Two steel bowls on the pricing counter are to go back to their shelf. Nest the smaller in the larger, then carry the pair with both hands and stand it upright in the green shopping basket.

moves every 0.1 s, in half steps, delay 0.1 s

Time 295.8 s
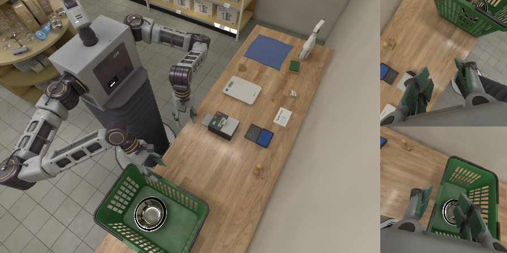C561 R458714320547581465452491413060e337687312 L488713379501596473405492469061e505700484

hold
hold
hold
hold
hold
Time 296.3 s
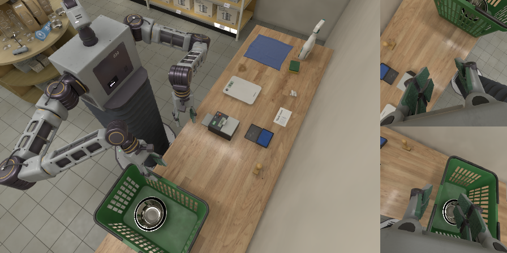C561 R458714320547581465452491413060e337687312 L488713379501596473405492469061e505700484

hold
hold
hold
hold
hold
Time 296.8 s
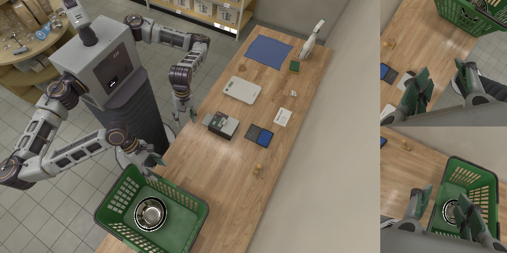C561 R458714320547581465452491413060e337687312 L488713379501596473405492469061e505700484

done
